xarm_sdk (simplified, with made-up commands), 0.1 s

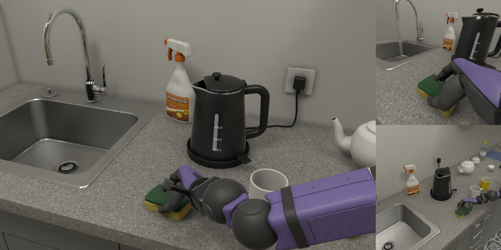R 573 -103 26, 61 -6 -79, 16 -97 20, 43, tips 17 15 122, 21 70 123, 4 74 123, -13 68 120, -27 68 107. Base. Camera 343 447 541, 27 -83 -48, -95 -31 0
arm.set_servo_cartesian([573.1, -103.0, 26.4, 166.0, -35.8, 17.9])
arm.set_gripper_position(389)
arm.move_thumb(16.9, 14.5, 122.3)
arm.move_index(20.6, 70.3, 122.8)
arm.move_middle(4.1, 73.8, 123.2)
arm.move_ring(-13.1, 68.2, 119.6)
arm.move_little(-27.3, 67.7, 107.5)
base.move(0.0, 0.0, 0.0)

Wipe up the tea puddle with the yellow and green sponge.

arm.set_servo_cartesian([579.4, -105.4, 24.9, 166.2, -35.7, 18.1])
arm.set_gripper_position(255)
arm.move_thumb(14.9, 18.0, 122.1)
arm.move_index(20.3, 69.7, 122.6)
arm.move_middle(4.3, 70.6, 122.5)
arm.move_ring(-12.8, 65.4, 119.1)
arm.move_little(-27.1, 67.3, 107.4)
base.move(0.1, -0.1, 0.0)
